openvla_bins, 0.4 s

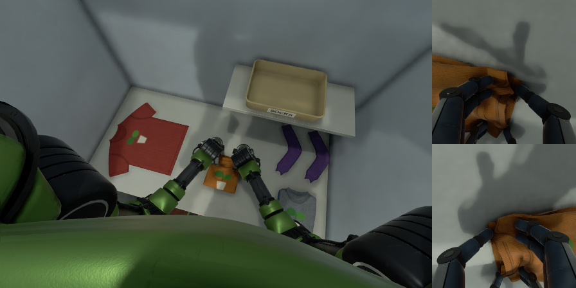R 114 97 986, -7 44 90, -31 84 -44, 35, tips 0 -27 145, 12 26 147, -12 26 146. L 6 69 998, 7 47 88, 19 -87 45, 36, tips 0 27 146, 12 -26 147, -12 -26 147. Base. Camera 967, 0 -40 -92

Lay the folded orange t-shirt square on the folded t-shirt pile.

128 129 129 128 128 128 72 128 128 128 128 128 128 128 128 128 128 129 129 128 128 128 73 128 128 128 128 128 128 128 127 128 128 128 128
